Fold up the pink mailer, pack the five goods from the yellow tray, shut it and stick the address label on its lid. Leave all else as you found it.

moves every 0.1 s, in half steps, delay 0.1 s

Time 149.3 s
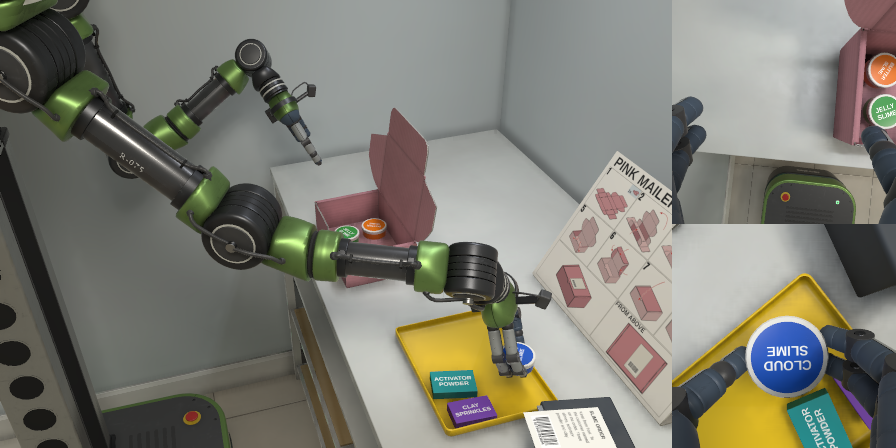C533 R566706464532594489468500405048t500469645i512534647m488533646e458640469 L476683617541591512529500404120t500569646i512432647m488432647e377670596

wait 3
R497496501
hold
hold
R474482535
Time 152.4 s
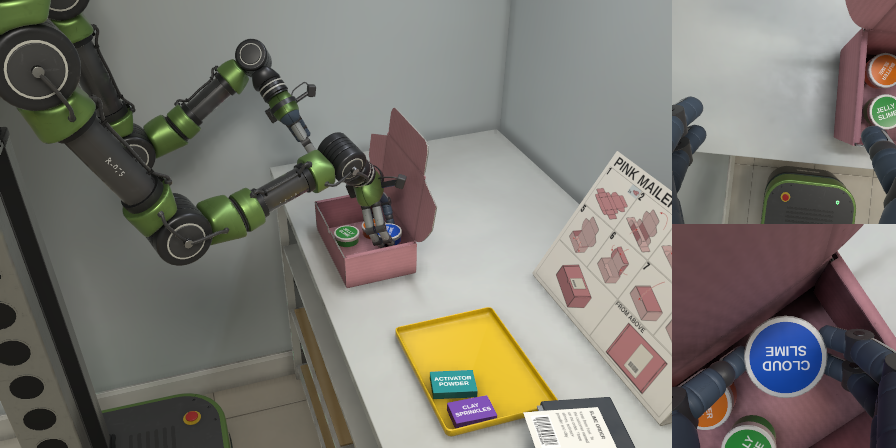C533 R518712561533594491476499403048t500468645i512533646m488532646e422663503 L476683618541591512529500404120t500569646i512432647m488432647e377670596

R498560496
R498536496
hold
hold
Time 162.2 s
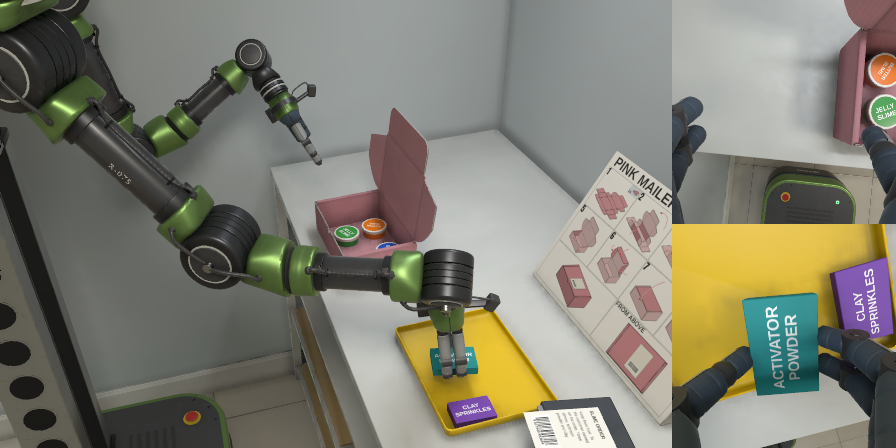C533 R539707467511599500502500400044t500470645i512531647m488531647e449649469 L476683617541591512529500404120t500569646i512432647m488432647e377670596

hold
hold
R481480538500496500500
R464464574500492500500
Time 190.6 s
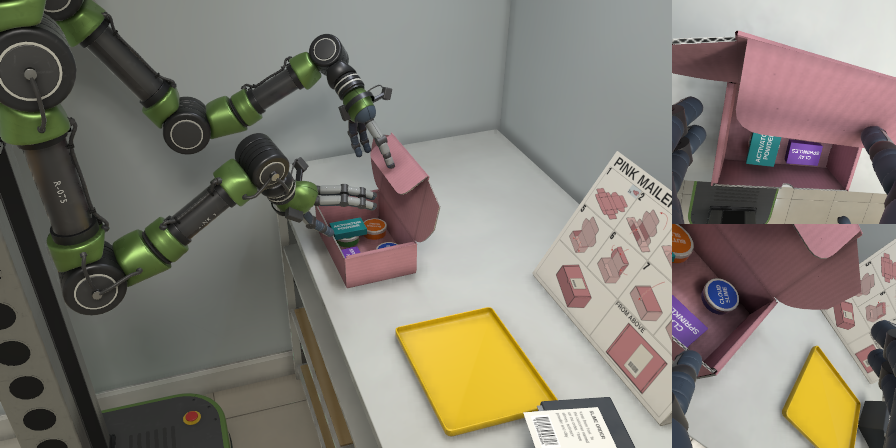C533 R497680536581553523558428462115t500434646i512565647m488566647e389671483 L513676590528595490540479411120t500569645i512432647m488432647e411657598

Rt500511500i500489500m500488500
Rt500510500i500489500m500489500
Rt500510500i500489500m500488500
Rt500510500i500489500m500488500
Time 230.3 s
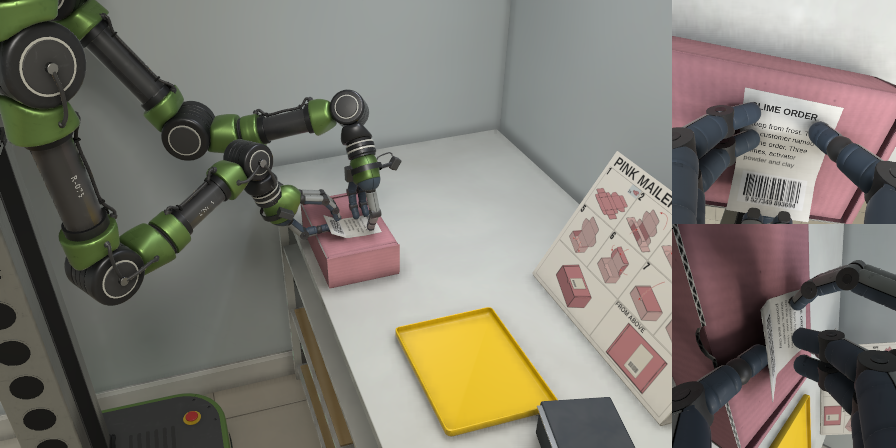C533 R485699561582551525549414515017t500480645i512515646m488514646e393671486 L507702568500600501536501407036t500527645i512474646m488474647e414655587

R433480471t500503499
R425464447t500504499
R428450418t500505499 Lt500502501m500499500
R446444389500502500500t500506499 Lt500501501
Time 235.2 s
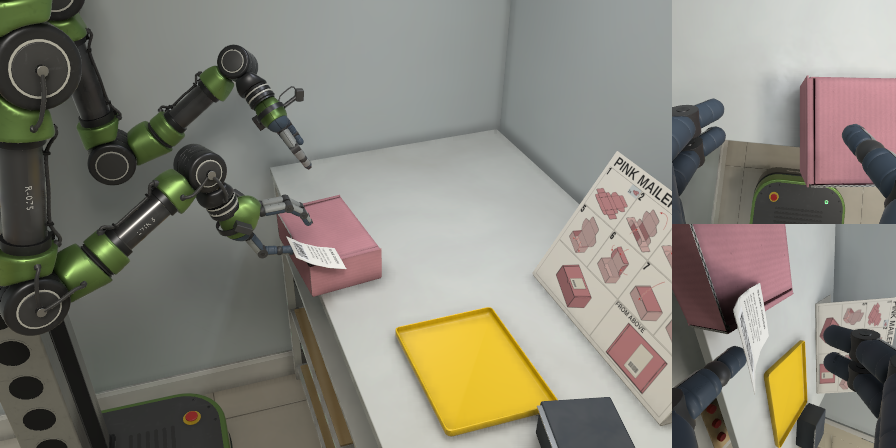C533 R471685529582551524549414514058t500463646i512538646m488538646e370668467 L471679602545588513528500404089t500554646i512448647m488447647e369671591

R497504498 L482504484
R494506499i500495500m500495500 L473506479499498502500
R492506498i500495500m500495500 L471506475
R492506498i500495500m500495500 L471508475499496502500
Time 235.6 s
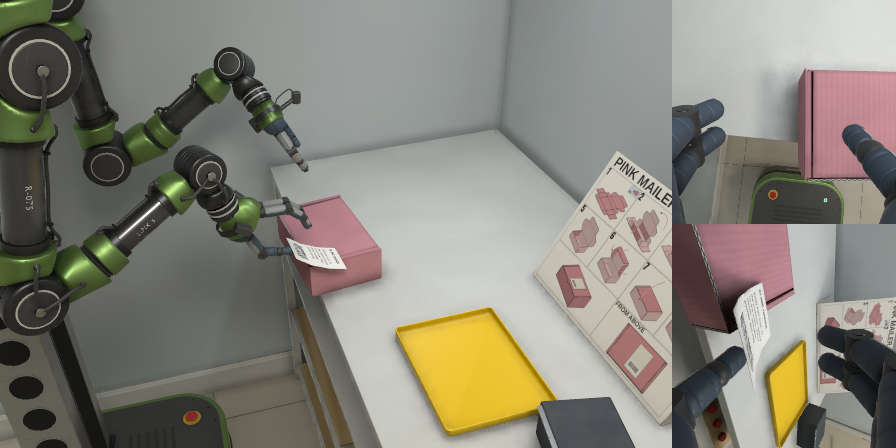C533 R471686529582551524549414514053t500463646i512532646m488533647e369667467 L468679599544589513529500404089t500554646i512448647m488447647e365671590

R494506499i500495500m500495500 L471508475499496502500
R494508499i500495500m500495500 L471508475499496502500
R494508499i500495500m500495500 L471506475499496502500
R494508499i500495500m500495500 L471508475
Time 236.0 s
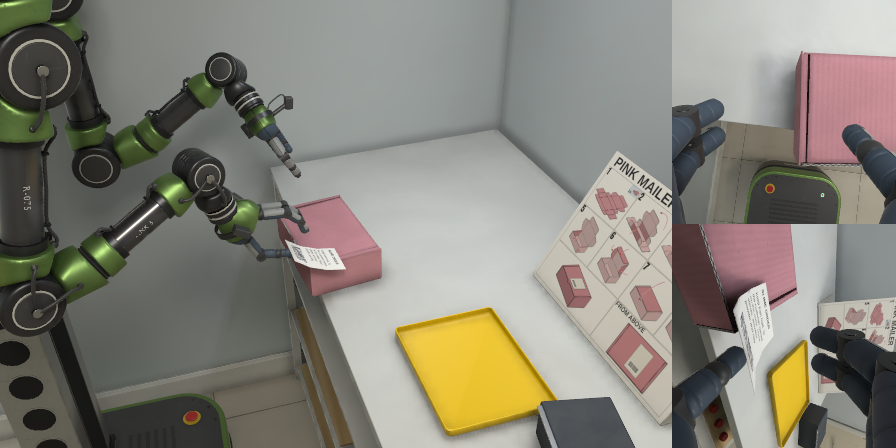C533 R470687529582551524549414514047t500463646i512526646m488527647e369667466 L464681595543589514531499405089t500554646i512448647m488447647e360671589

R494506499i500495500m500495500 L471508475499496502500
R494506499i500495500m500495500 L471508475
R494506499i500495500m500495500 L469508474499498502500
R494506499i500495500m500495500 L471506475499496502500
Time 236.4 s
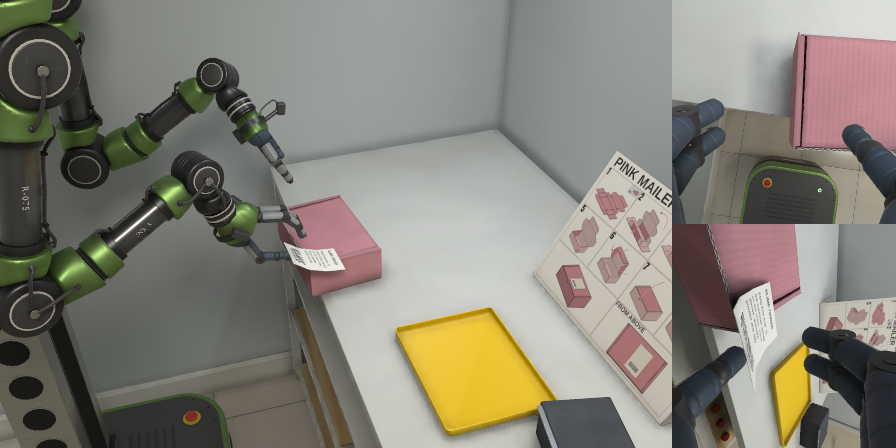C533 R470688529582551524549414514040t500463646i512520646m488520647e368667465 L459682591542590514533499405089t500554646i512448647m488447647e354671588

R494508499i500495500m500495500 L472506473
R492508498i500495500m500495500 L472508473499496502500
R492508498i500495500m500495500 L472508473
R494506499i500495500m500495500 L471508475499496502500
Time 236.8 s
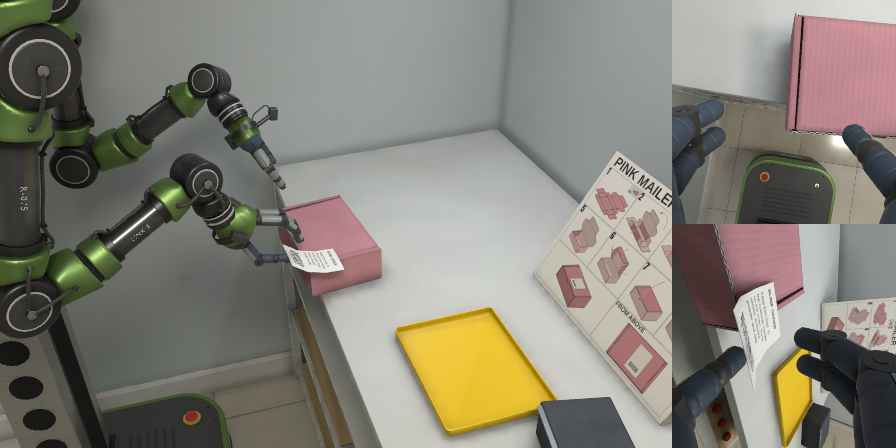C533 R469690528582551524549414514035t500463646i512515647m488515647e367666464 L456684588541590514534499406089t500554646i512448647m488447647e349670588

R494506499i500495500m500495500 L471508475
R494506499i500495500m500495500 L471508475498496503500
R494506499i500495500m500495500 L471508475
R497506498i500495500m500495500 L471508475
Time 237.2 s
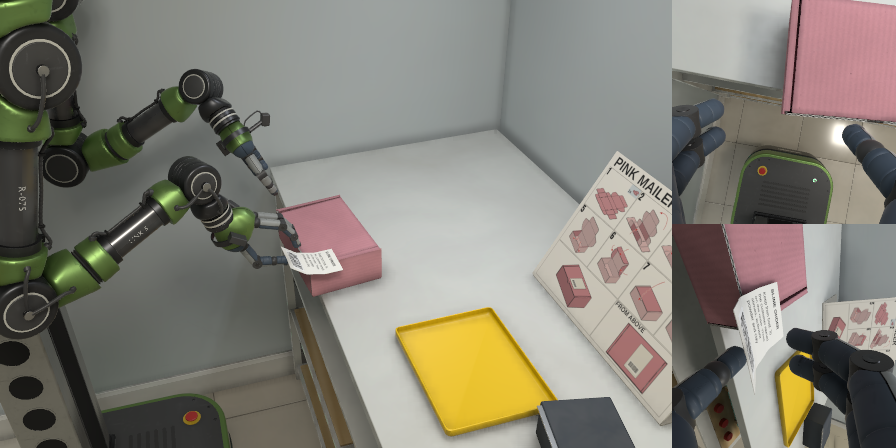C533 R468691528582551524549414514029t500463646i512508647m488509647e366666463 L451685583539591515536499407089t500554646i512448647m488447647e344669589

R497506498i500495500m500495500 L471508475497498501500
Rt500503499i500499499m500499499 L471508475497496501500
R497500498501500498500t500507499i500498498m500498498 L474508474
R499490494504500486500t500510498i500496497m500496497 L482508472499496502500
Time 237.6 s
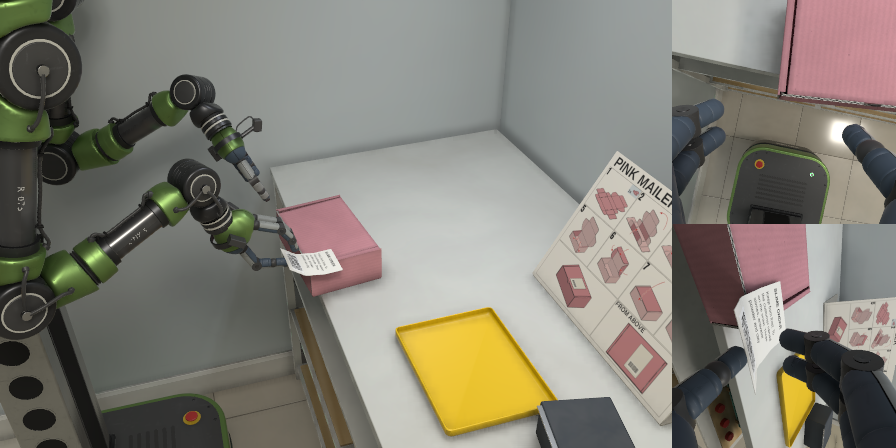C533 R468691528582551524549414514023t500466645i512505646m488506646e366666463 L447686580539591514538498407089t500554646i512448647m488447647e339668590

R499478490507500474500t500509499 L493510472
R501470484510500464500t500508499i500494499m500494499 L502510473499498502500
R501466479512500458500m500495499 L505512473497498501500
R500466465513500456500t500504499i500495499m500495499 L507512474497496501500
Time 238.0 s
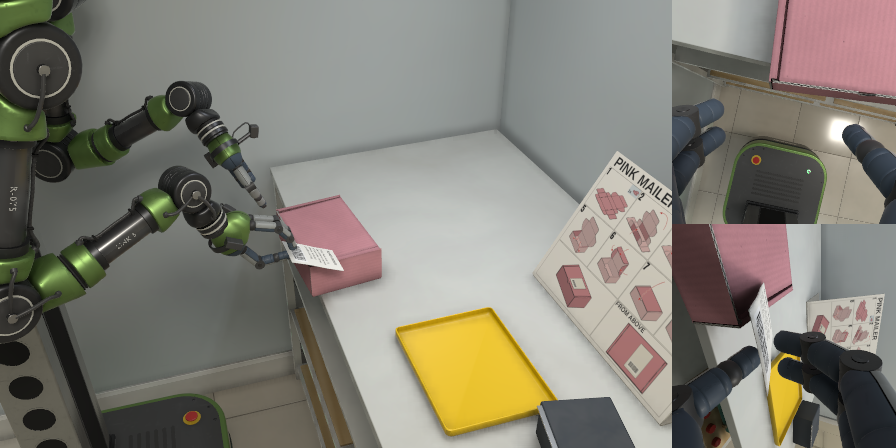C533 R469687526590534526533406509006t500476644i512499644m488499644e361663457 L447688575538592514539498408089t500554646i512448647m488447647e338668592

R502468452512500458500t500504499i500495499m500495499 L508512472
R502470440512500461500t500504499m500496500 L508512472497496501500
R501474437510500464500i500497500m500497500 L510514469
R500480451507500474500t500503500i500497500m500497500 L522530445496496502500
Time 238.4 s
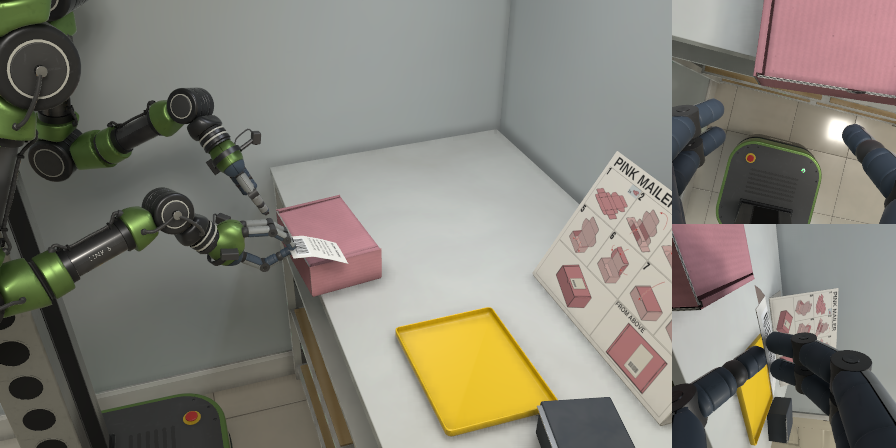C533 R469682517595513528513401503000t500480643i512495643m488495644e349656454 L448690571537592514541497409089t500554646i512448647m488447647e340668594

Rt500503500 L535548420496494502500
L544566405496494502500
Rt500504499 L547576409496494502500
L541582434
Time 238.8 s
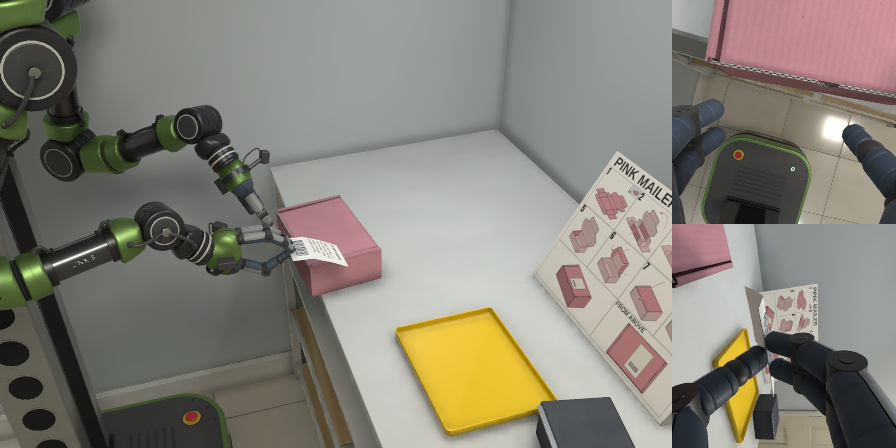C533 R469681515596509528508400503000t500480644i512495644m488495644e344654455 L454699559535593514544497410089t500554646i512448647m488447647e348670595

Rt500504499 L530588462
Ri500497499m500497499 L522590488498498499500
L516586501
L511562505
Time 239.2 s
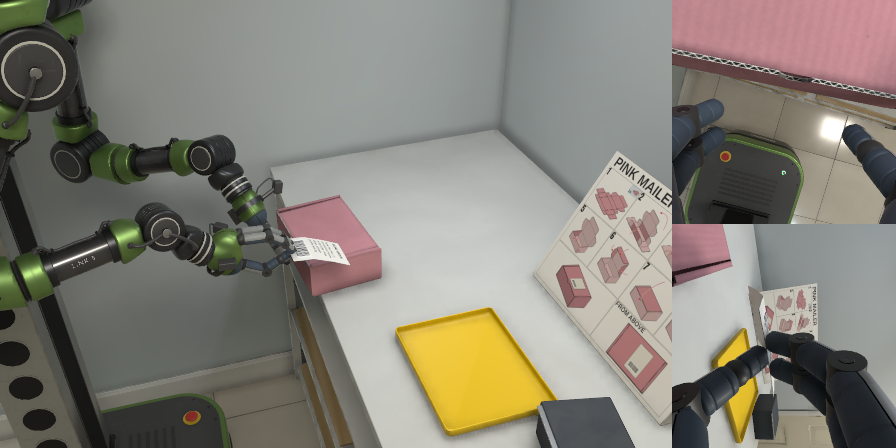C533 R469681514596509528508400503000t500480644i512495644m488495644e344654455 L458712554535593514545496411089t500554646i512448647m488447647e351670594

L507536504
hold
hold
hold
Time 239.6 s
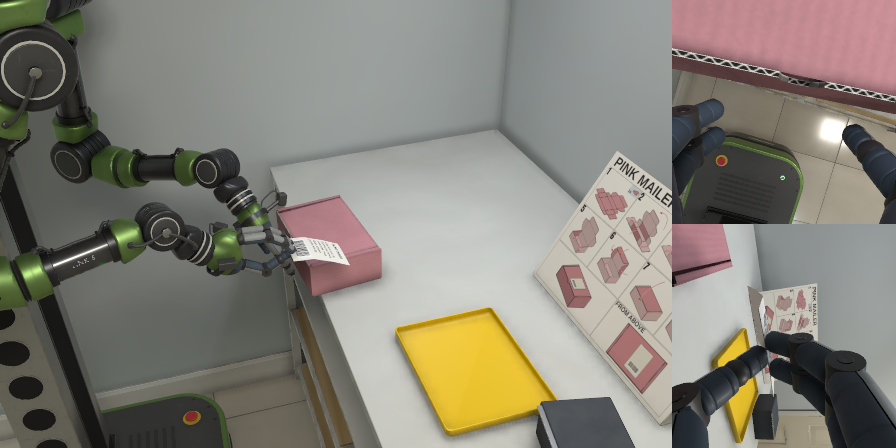C533 R469681514596509528508400503000t500480644i512495644m488495644e344654455 L459717555535593514545496411089t500554646i512448647m488447647e351670594

hold
L512500507
L528500512500502500500
L542500519500504500500
L551500524500506500500
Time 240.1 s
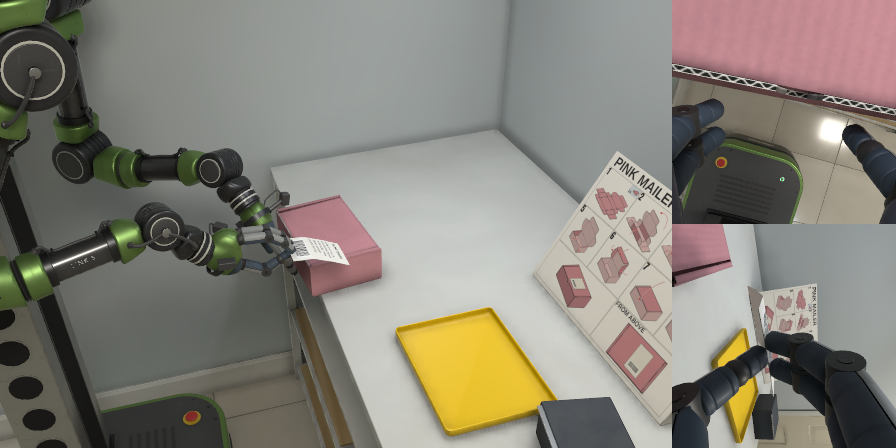C533 R469681514596508528508400503000t500480644i512495644m488495644e344654455 L462717556535593513545496411089t500554646i512448647m488447647e354670593

L554498526500508500500
Ri500497498 L555498529500508500500
L553498528500508500500
L548498525500508500500
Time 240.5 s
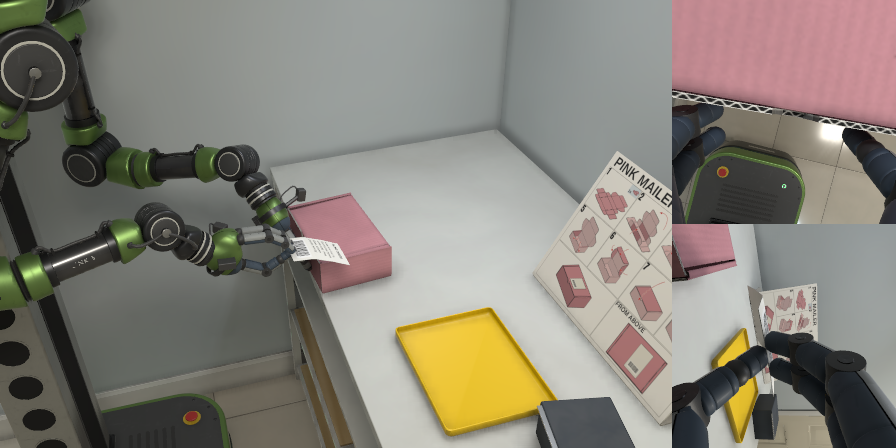C533 R469681514596509528508400503000t500480644i512494644m488495644e344654455 L472717561535593512540496409090t500554646i512447647m488447647e360671590

Ri500498499 L543498522500508500500
L533496518
L506478509501504498500
L481454500
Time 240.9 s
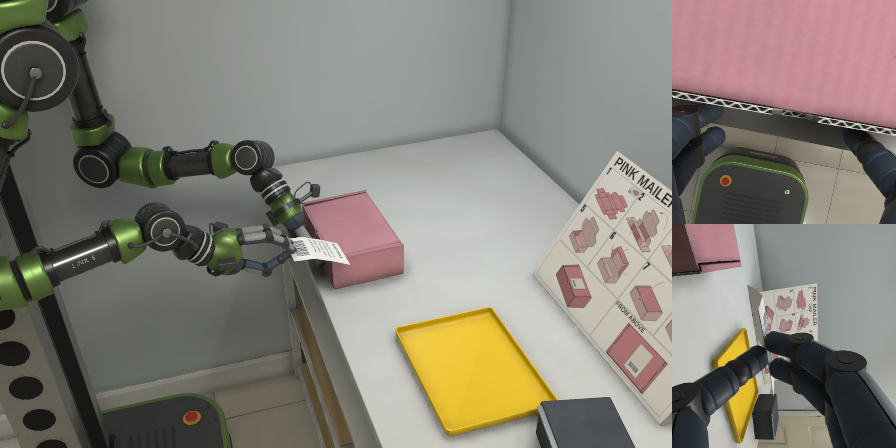C533 R469681514596509528508400503000t500480644i512495644m488495644e344654455 L476715563536593510538496407090t500554646i512447647m488447647e365671589

L472416497
L479388504500500500500
L498382534502500504500
L518392570507498507500
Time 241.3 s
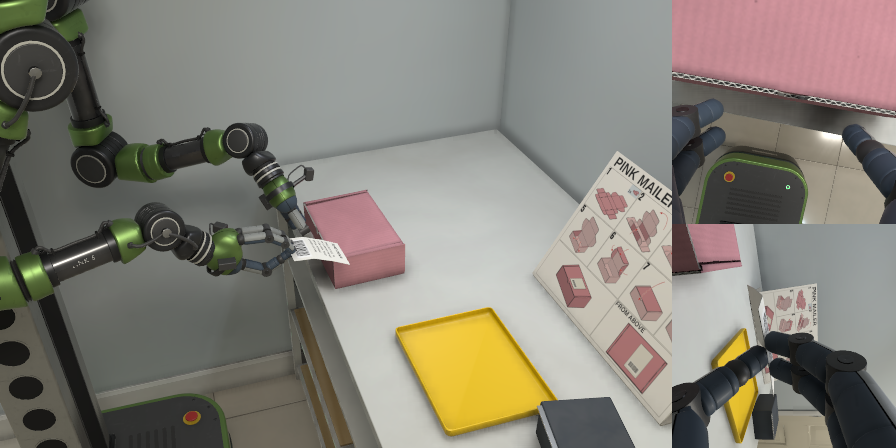C533 R469681514596508528508400503000t500480644i512495644m488495644e344654455 L473702564536593511537496407090t500554646i512447647m488447647e364671589

L531414602510498511500
L541430624513496513500
L545442633513496513500
L544446638513496513500
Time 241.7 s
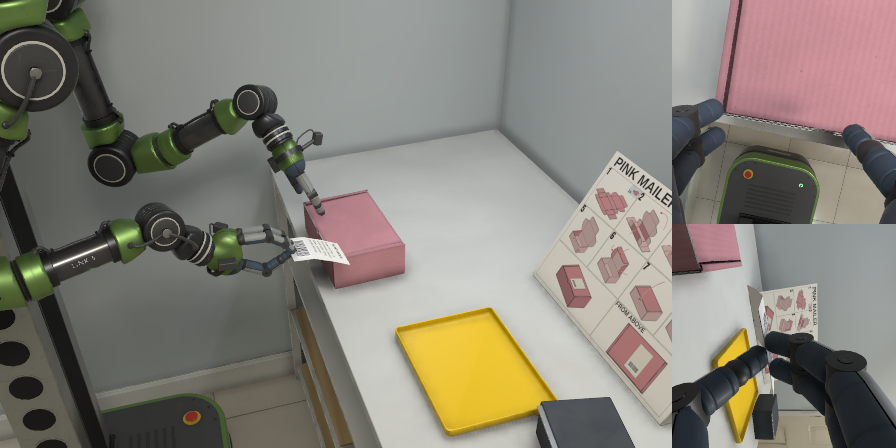C533 R469681514596509528508400503000t500480644i512495644m488495644e344654455 L479690580531594516538503408090t500554646i512447647m488447647e375670589

L544448638515496514500
Rm500497498 L543450632513496513500
L532462597511498509500
L516476557
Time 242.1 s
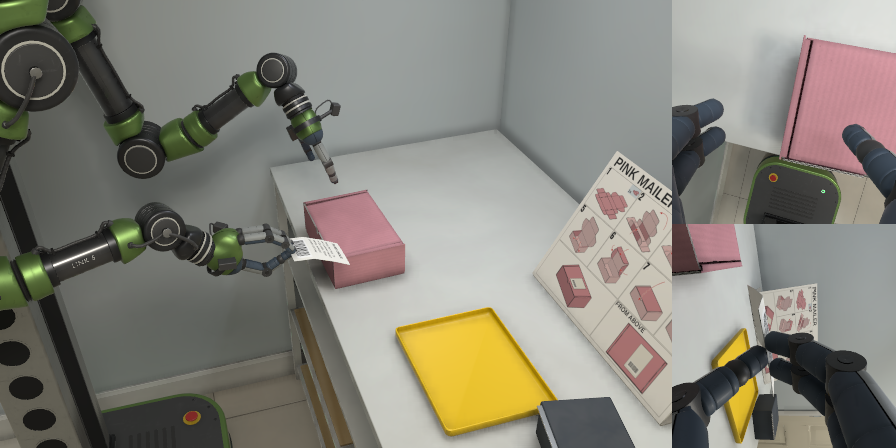C533 R469681515596509528508400503000t500480644i512495644m488494644e344654455 L486682602524594523539512409090t500554646i512447647m488447647e389667593

Rm500498499
Ri500497498
hold
hold
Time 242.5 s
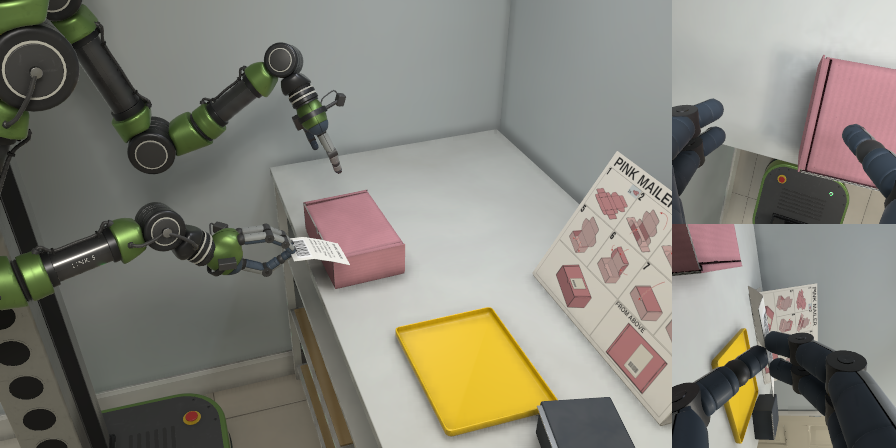C533 R469681514596509528508400503000t500480644i512494644m488495644e344654455 L487681604523594524539513409090t500554646i512447647m488447647e391666594

R505500541 Lt500496500i500504500m500504500
R514502584503500499500 Lt500488500i500512500m500512500
R520500620 Li500512500m500512500
R520500635503502499500 Lt500488500i500512500m500512500
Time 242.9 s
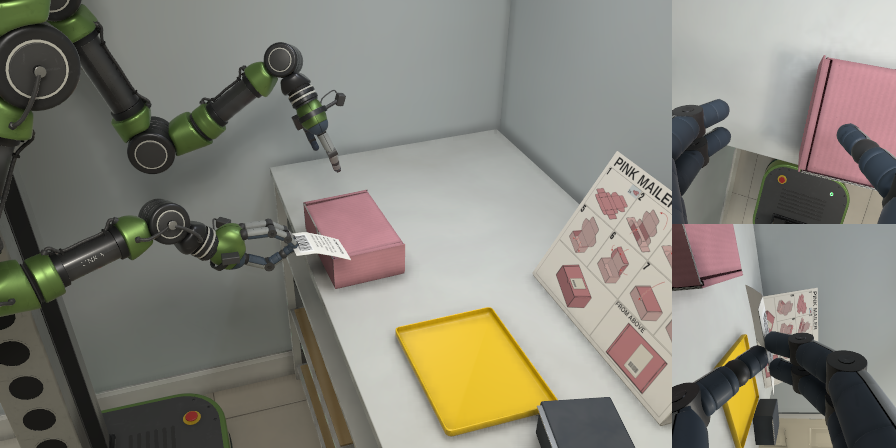C533 R471681524596508528508400502000t500480644i512494644m488495644e354658452 L487681604523594524539514409071t500545646i512456647m488456647e391666594

R520500639 Lt500488500i500512500m500512500
R522502640501502498500 Lt500488500i500512500m500512500
R528504637i500498499 Lt500489500i500511500m500511500
R540506633502500501500 L497498501t500496499i500503499m500503499
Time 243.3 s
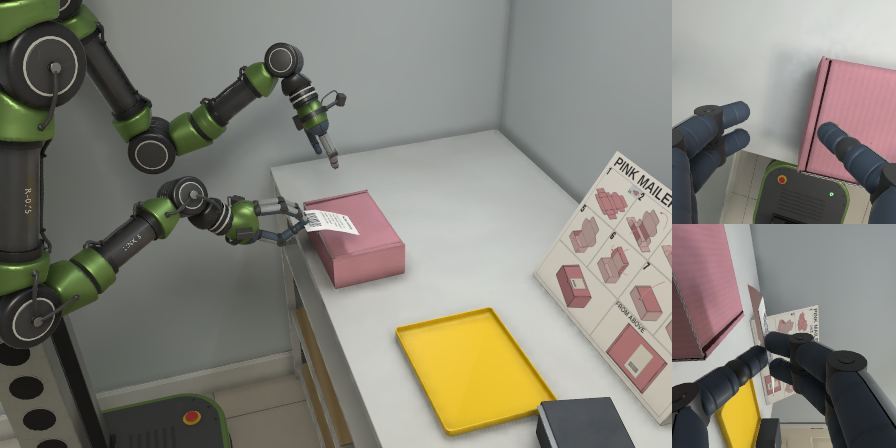C533 R475682545596507527507400501000t500480644i512495644m488495644e374667460 L487681604523594524539514409045t500531646i512470647m488470647e391666594

R566514611500500507500m500497498 Lt500497500i500503500m500503500
R584520585498500511500 Lt500497500i500502500m500502500
R572518551 Lt500493499i500505500m500505500
Lt500499500i500501500m500501500
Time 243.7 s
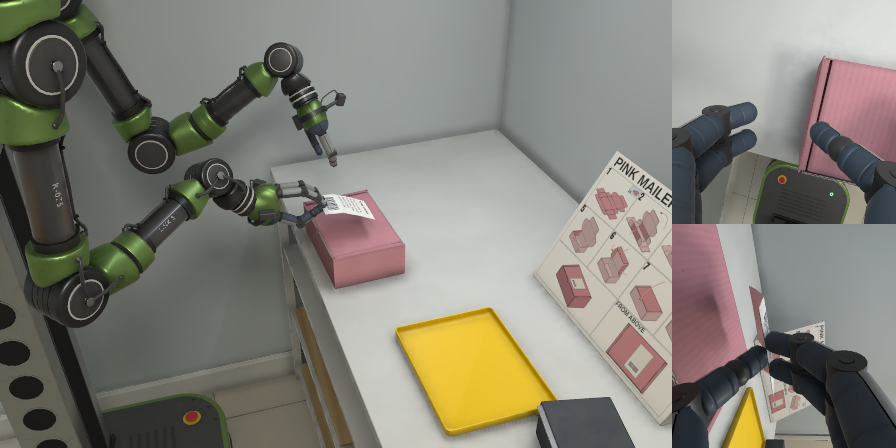C533 R487685561596511526511401501000t500480644i512495644m488495644e385671476 L487681604523594524539514409034t500525645i512474646m488474646e391666594

Li500501500m500501500
R503500502m500498499
Ri500497498 Lt500501500
hold
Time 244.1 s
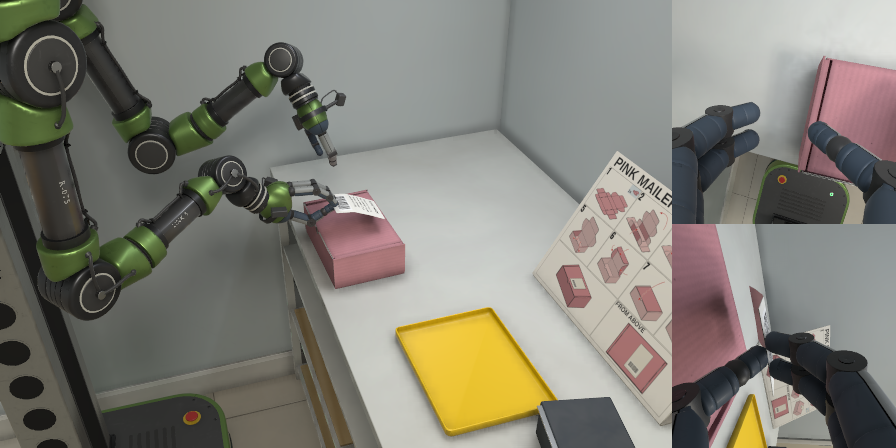C533 R489685561596512526512401502000t500480644i512495644m488495644e386671478 L487681604523594524539514409036t500527645i512474646m488474646e391666594

L501500494499500502500
R499508502500500504500 L517502466488502504500
R501516503498500508500 L531506430477506507500
R501524503496500510500 L544508402468508511500
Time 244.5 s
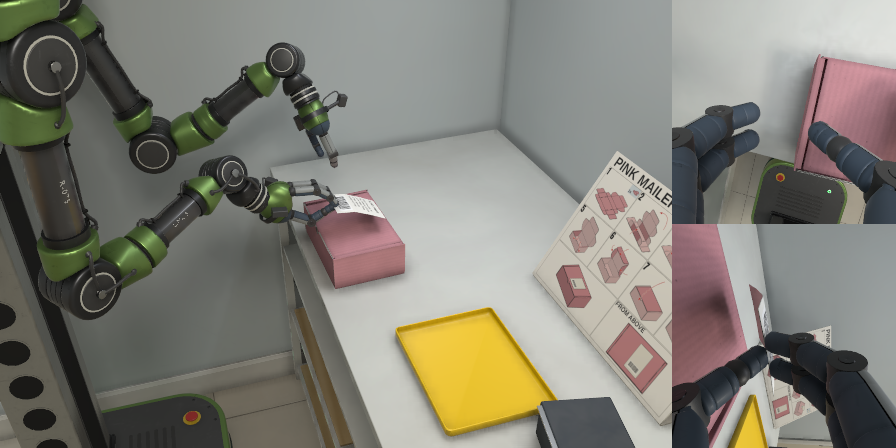C533 R489687562595514526514401502000t500480644i512495644m488495644e386671478 L490682598521596518538508408036t500527645i512474646m488474646e393666594

R501528503495500511500 L549510389464510513500
R499530502493498519500 L552510384461510514500
R494528501492500528500 L552508384461510514500
R496526500491500534500 L554508383459512513500
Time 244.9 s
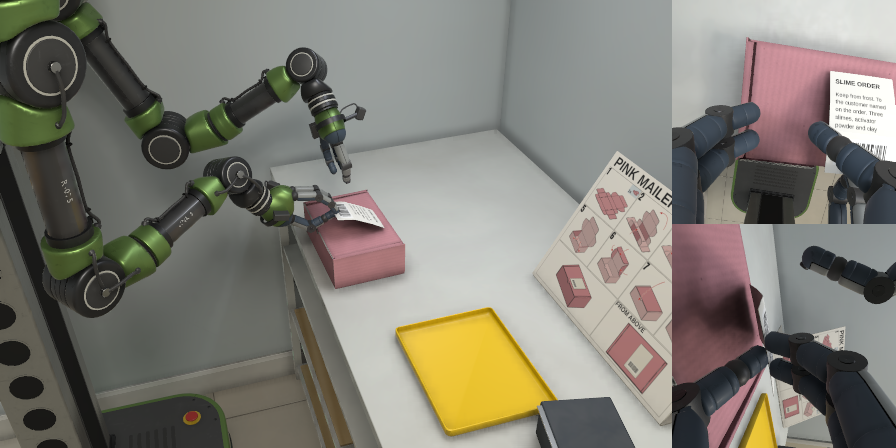C533 R489691562594523526522403505000t500480644i512495644m488495644e388671480 L497684582515599500533495406036t500527645i512474646m488474646e402662593

R496526500488500539500 L551514386460510511500
R500526500486500541500i500498499 L544536402466510510500
R503524502486500541500 L535558425474506508500
R502516501490500531500 L519564453483504504500
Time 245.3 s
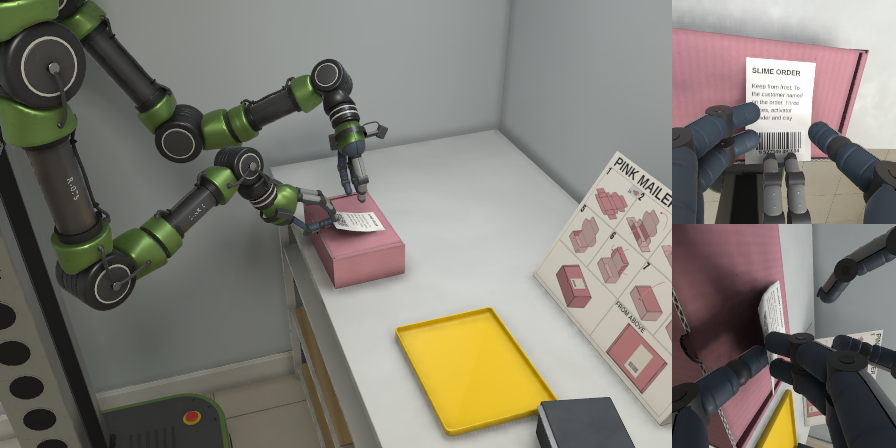C533 R489697562586546523544411512000t500480644i512495644m488495644e392671486 L504690564508598480529479407036t500527645i512474646m488474646e410658591

L510558476490502501500
Ri500497499 L501550491
R497500501 L498544496
L497536498
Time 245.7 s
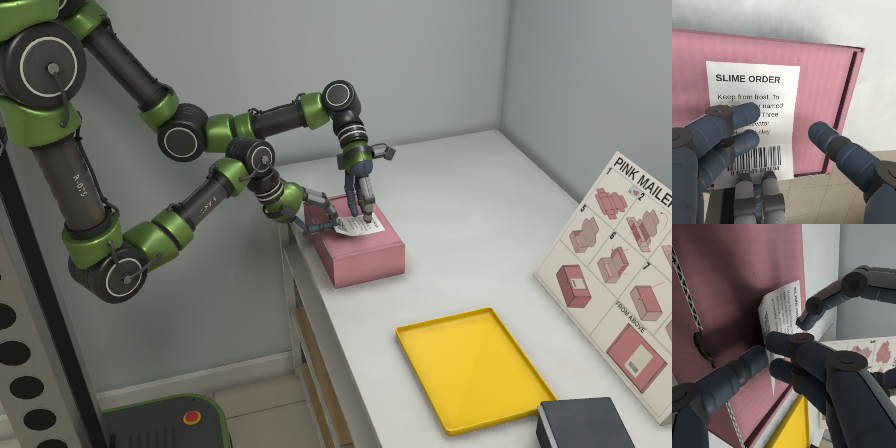C533 R489697562583551523549414513000t500480644i512495644m488495644e395671488 L505697562507597477529476407036t500527645i512474646m488474646e410658590

L498530499
L500526500
L499522502
L497516501
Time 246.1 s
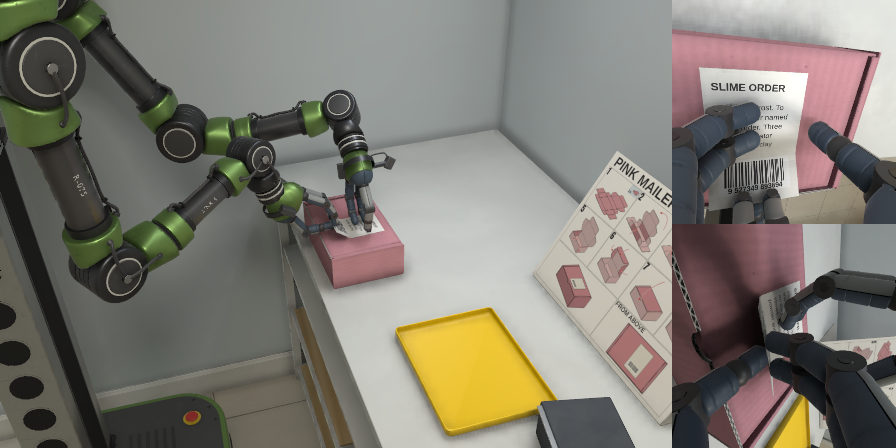C533 R489698562583551523549414513000t500480644i512495644m488495644e395671489 L505701562507597477529476407035t500527645i512475646m488475646e410658590

Li500499501m500498501
hold
Li500497502m500496502
Ri500497498 Li500496502m500495502
hold
Rt500503499i500498499 Li500495502m500494502
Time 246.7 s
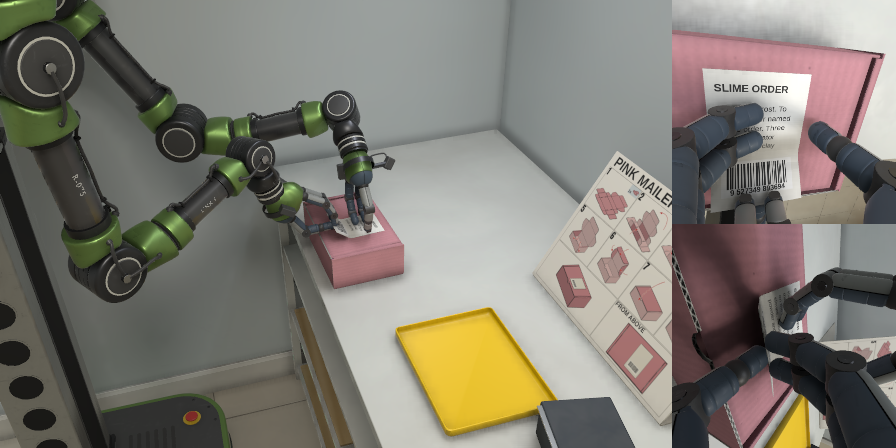C533 R489698562583551523549414513000t500480644i512495644m488495644e395671489 L505701563508597477529476407034t500527645i512476645m488477645e410658590

Rt500501500i500499500m500499500 Li500495503m500493503
Rt500499500i500501500m500501500 Li500494503
Rt500498500i500502500m500502500 Lm500493503
Rt500496500i500504500m500504500 Li500494503m500492503
Rt500496500i500505500m500505500 Li500494503
Rt500491501i500518502m500518502 Li500493502m500492503
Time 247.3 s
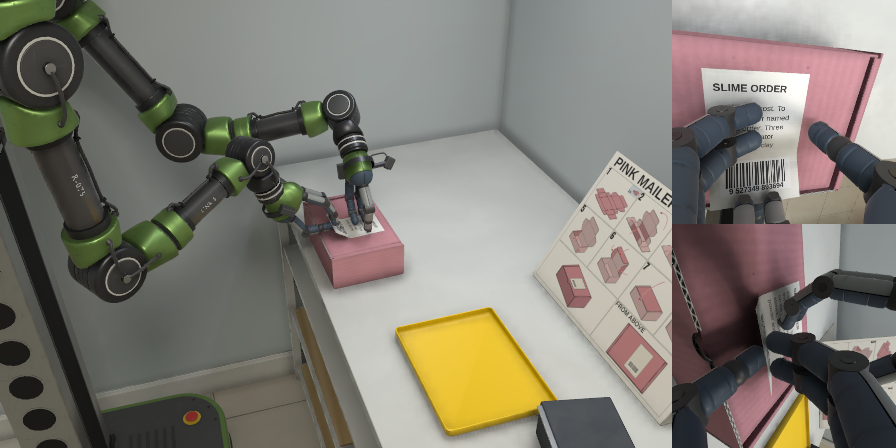C533 R489697562583551523549414513004t500477644i512497644m488497644e395671489 L505701562508597477529476407034t500527645i512475646m488476646e410658590

Rt500490501i500520502m500520502 Li500493502
Rt500490501i500517502m500517502 Lm500491502
Rt500492501i500510501m500510501 Li500493502
Lm500490502
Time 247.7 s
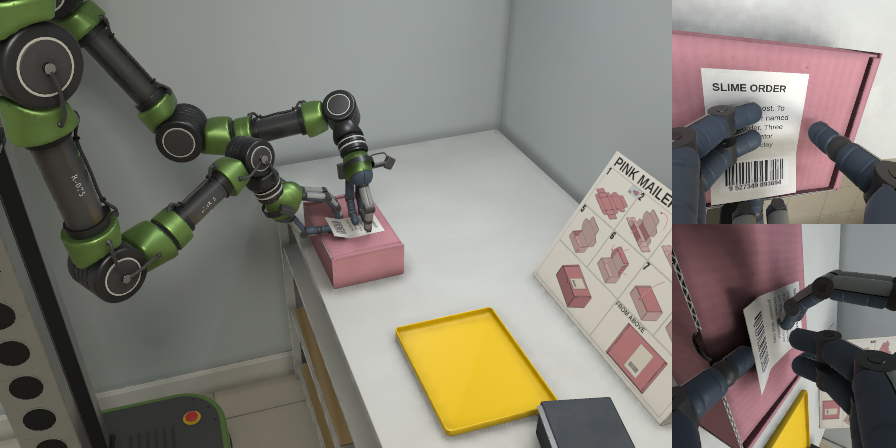C533 R489697562583551523549414513033t500468645i512517646m488518646e395671489 L505701562508597477529476407035t500527645i512475647m488475646e410658590

Rt500494501 Li500492502
hold
Ri500501500
Lm500490502
Li500492502
hold
Lm500489502
Rt500496501
Li500492502
Lm500489503
Li500492502
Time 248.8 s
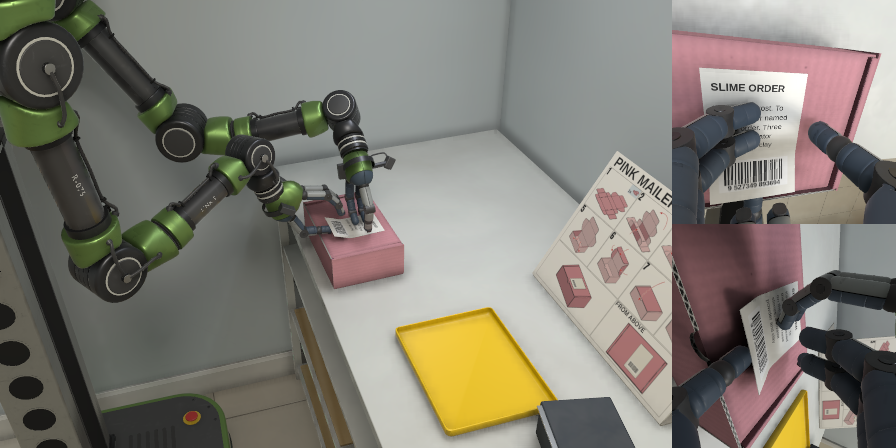C533 R489697562583551523549414513036t500467646i512520647m488520647e395671489 L506701562508597477529476407036t500527645i512474647m488475647e410658590

hold
hold
Rt500497500
Lm500488502
hold
hold
Rt500497500 Li500491502
hold
hold
Lm500488503
Li500492502
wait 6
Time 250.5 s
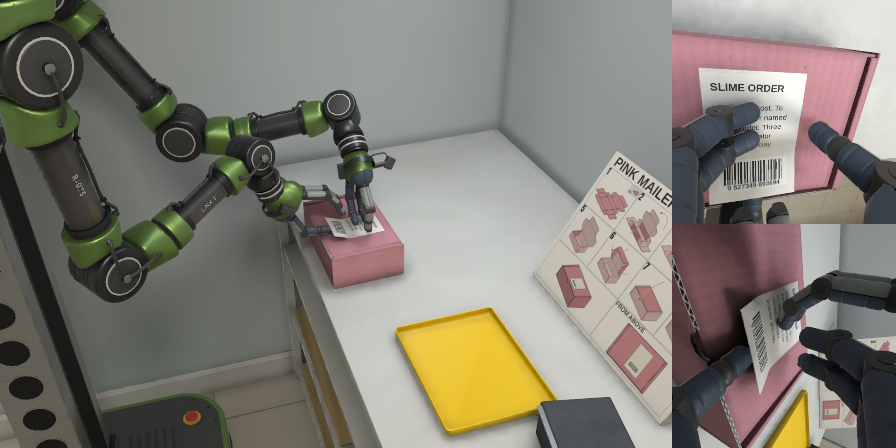C533 R489697562583551523549414513035t500467645i512520647m488520647e395671489 L506701562508597477529476407036t500527645i512474647m488474647e410658590

Lm500487503
hold
Rt500498500
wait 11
Rt500497501
R500502500499500502500
R500502500496500514500
R503502499490500527500 Lm500486502
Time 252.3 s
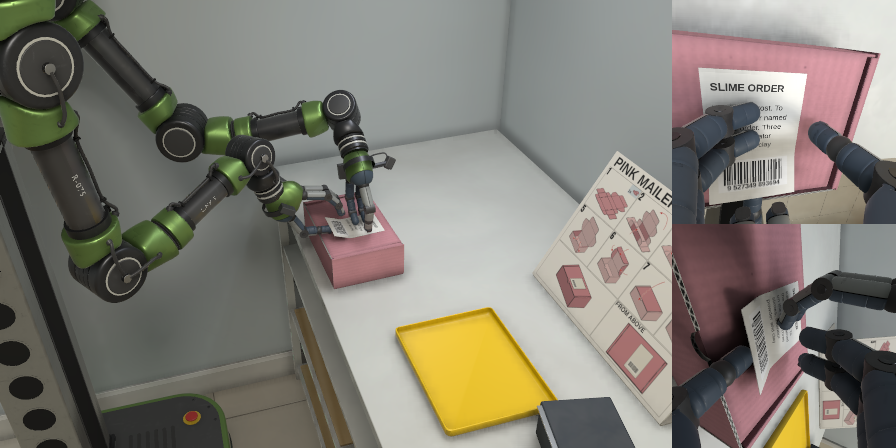C533 R489697562582553522551415514036t500467646i512520647m488520647e396670489 L506701562508597477529476407036t500527645i512474647m488474647e410658590

R504502500488500539500
R504500500485500543500t500498500
R500500500489500533500
R494500499494498522500
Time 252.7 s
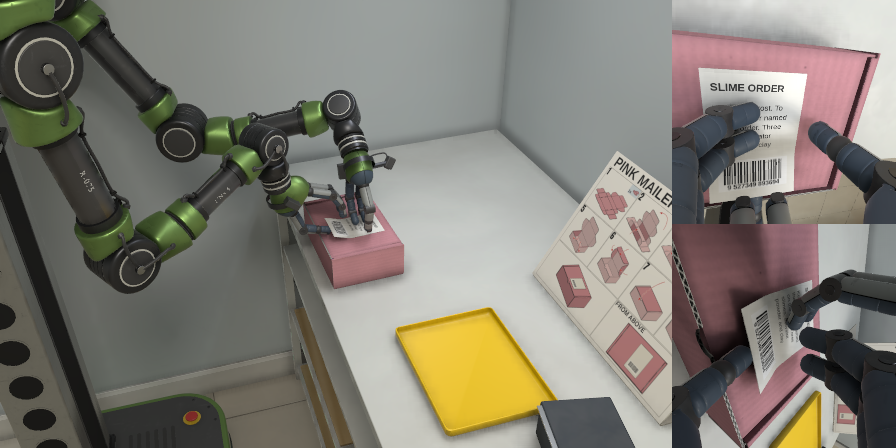C533 R489698562570569518566428519036t500467646i512520647m488520647e403669496 L506701562508597477529476407036t500527645i512474647m488474646e410658590

R492500498497500512500
R490500496498500508500t500499500
R489502498t500500499 Lm500486503
R489502498498500503500t500501499 Li500493502
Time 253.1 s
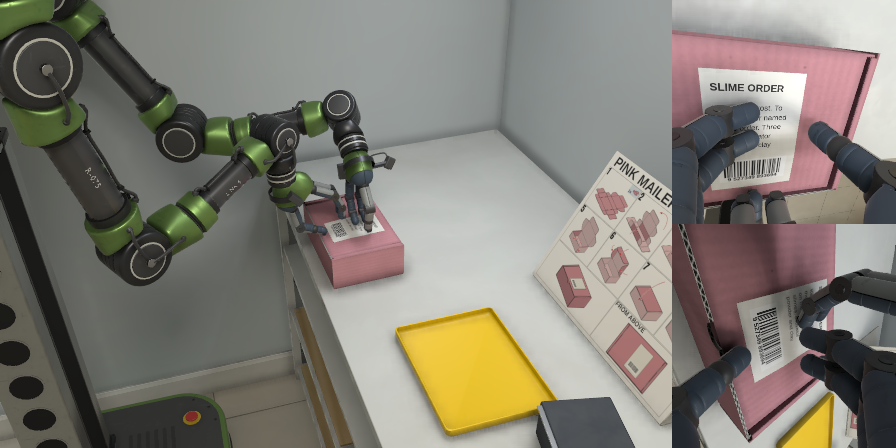C533 R488698561566573518570432520037t500466646i512520647m488520647e404669497 L506701562508597477529476407037t500527645i512474647m488474646e410658590

R491502499
hold
hold
Rt500499501
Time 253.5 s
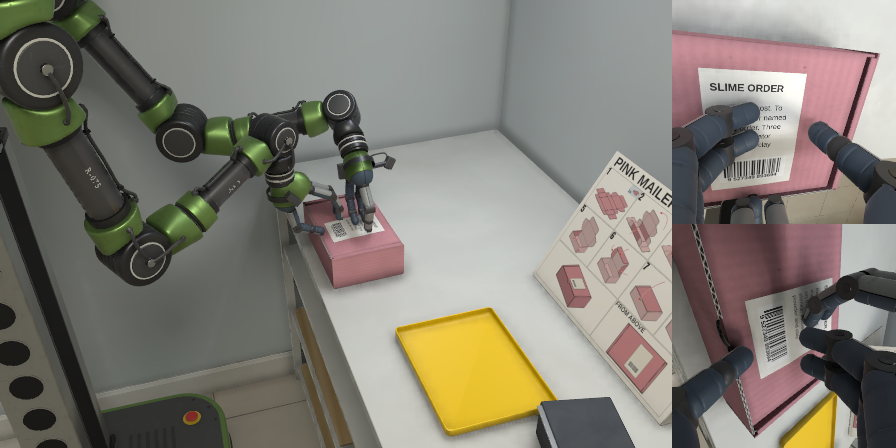C533 R487698561565574517571433520035t500468645i512520647m488520647e404669497 L506701562508597477529476407036t500527645i512474647m488474646e410658590

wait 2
Lm500487503
R498500499
R492492498502500497500
R484484495502500492500t500498500
R478478494504500490500
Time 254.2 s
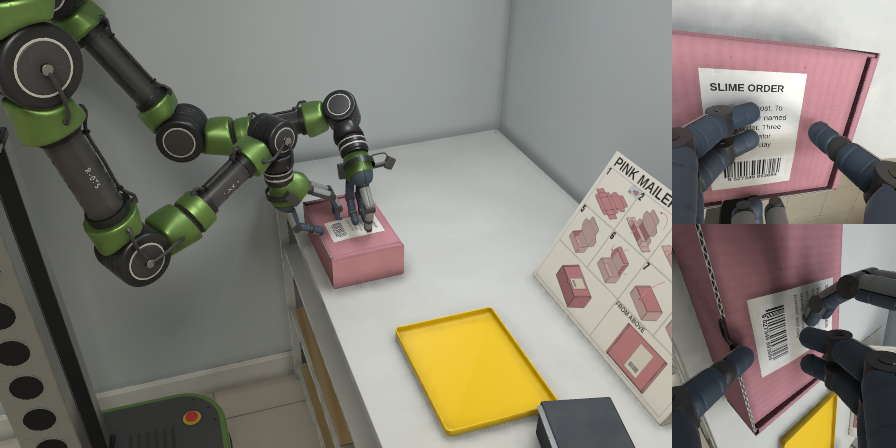C533 R486697561566573518570432520035t500467646i512520647m488520647e403669496 L506701562508597477529476407036t500527645i512474647m488474646e410658590

R475474487505500489500t500501500 L496514502i500493502
R472472462504500486500t500504500 L494508501
R468470433506498483500t500507500 L493498500
R464470410507498481500t500507500 L490490501
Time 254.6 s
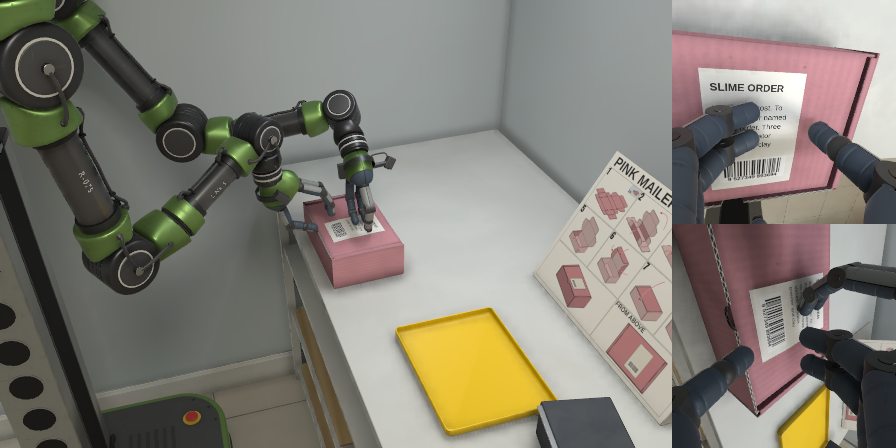C533 R482693556571568519565427518033t500470646i512520647m488520647e397670491 L506700562508597477529476407037t500527645i512473647m488473647e410658590

R461468399505498480500t500507500 L487482499i500495501
R460466393505498480500t500506500 L471482494
R460466393505498480500 L458482488i500504499m500500499
R460468393506498478500 L445488483i500505498m500509498
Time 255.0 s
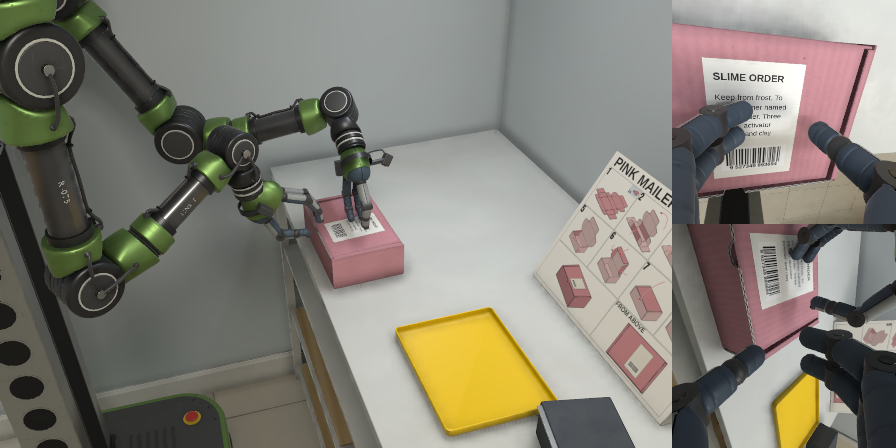C533 R476688541577560523557420517025t500478646i512520647m488520647e383671477 L502698562508597477529476407045t500527645i512469648m488462649e407660590

R461470399505498480500 L442492480m500511497
R471476426505498484500 L447502484i500503499
L459512486m500505499
L474520493m500502500
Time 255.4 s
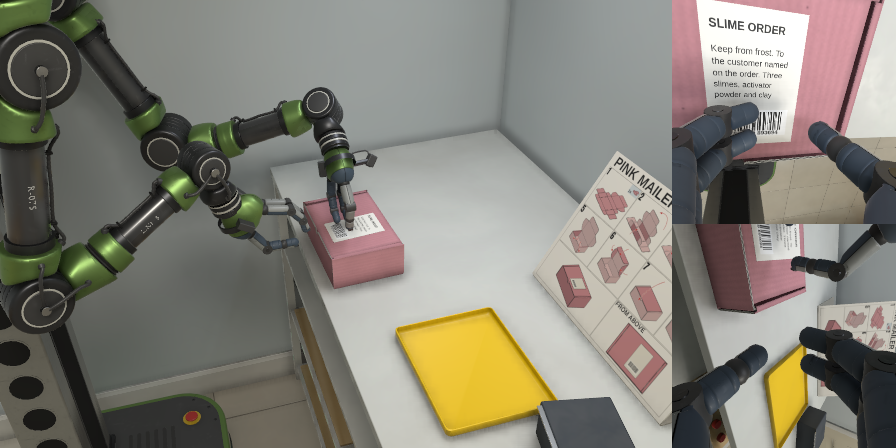C533 R471684528582552526549414515024t500479646i512520647m488520647e369668468 L494698559508597477529476407037t500527645i512473646m488473646e400663589

L483522497
L491522499
R498500499 L494518499
L496512500
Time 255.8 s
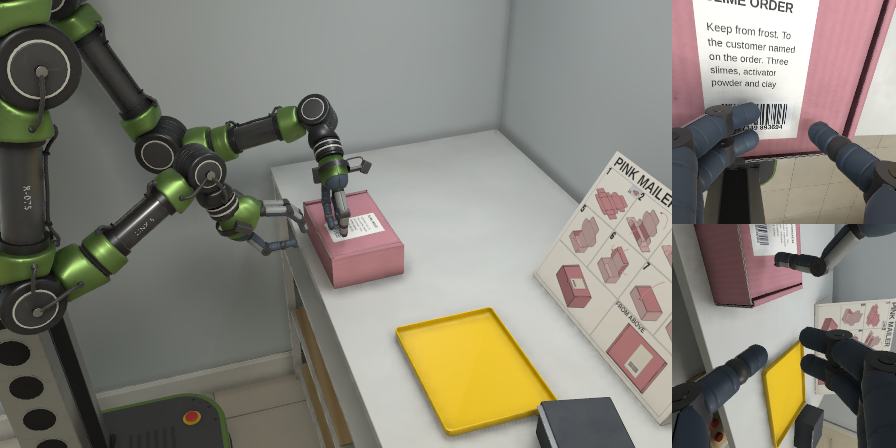C533 R472684527582551526549414515024t500479646i512520647m488520647e369667467 L493701558507597477529476407036t500527645i512474646m488474647e398664589

hold
hold
Li500499501
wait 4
R498502499 Li500498501
Li500498502m500499501
